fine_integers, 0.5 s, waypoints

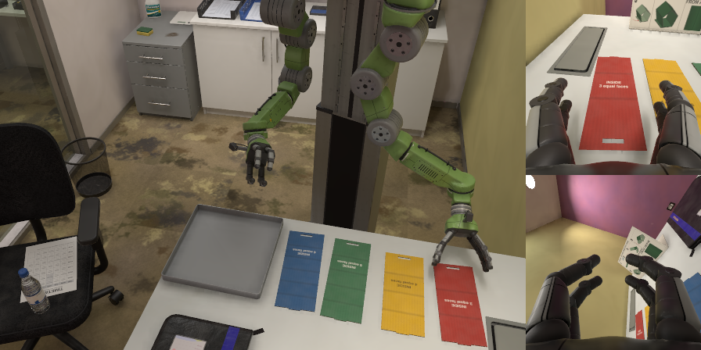R 471 -27 336, 78 62 9, 26 -19 -95, 35, tips 18 -26 147, 18 26 146, -18 26 147, -18 -26 146. L 251 541 81, 82 36 -45, 40 -91 0, 126, tips 18 74 147, 18 -74 147, -18 -74 147, -18 74 147. Base. Camera 1363 602 1250, -63 -44 -64, -55 83 -2
47086,-2662,33581,-14886,4500,-9779,3542,1842,-2579,14671,1842,2563,14647,-1842,2580,14692,-1842,-2587,14632,25109,54102,8106,-24552,-5218,-15081,12610,1842,7394,14661,1842,-7402,14657,-1842,-7402,14657,-1842,7398,14659,0,0,0

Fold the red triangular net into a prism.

46079,5754,36391,-13982,213,-6575,3609,1842,-2603,14688,1842,2623,14708,-1842,2623,14708,-1842,-2613,14668,25175,54131,8096,-24549,-5209,-15079,12610,1842,7401,14657,1842,-7407,14654,-1842,-7407,14654,-1842,7409,14653,11,-4,-1
